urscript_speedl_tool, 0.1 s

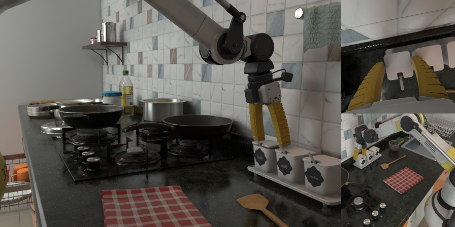R 276 204 871, 23 97 5, 43 -5 -90, 75. Camera 300, 0 14 99, 100 0 0

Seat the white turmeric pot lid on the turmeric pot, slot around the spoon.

speedl(in_tool([0.000, 0.000, 0.000, 0.00, 0.00, 0.00]), a=5)
rq_move(61)
